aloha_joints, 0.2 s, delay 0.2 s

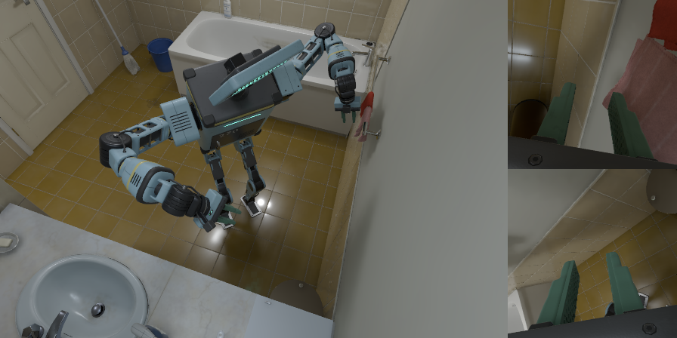R joints -21 132 55 85 -29 61 1, 572 -218 1181, 21 68 -70, 41 -71 -57, 28. L joints 81 124 -50 140 -88 76 160, 277 502 1030, 23 22 -95, 67 68 32, 33. Torso joints 416. Camera 970 -344 2039, -51 25 -82, 44 90 0
[1.421, 2.160, -0.874, 2.443, -1.534, 1.318, 2.797, 0.30, -0.367, 2.299, 0.963, 1.488, -0.500, 1.068, 0.013, 0.25, 0.416]

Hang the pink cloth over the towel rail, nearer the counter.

[1.470, 2.202, -0.718, 2.461, -1.374, 1.438, 2.779, 0.30, -0.364, 2.299, 0.964, 1.487, -0.500, 1.070, 0.014, 0.25, 0.415]
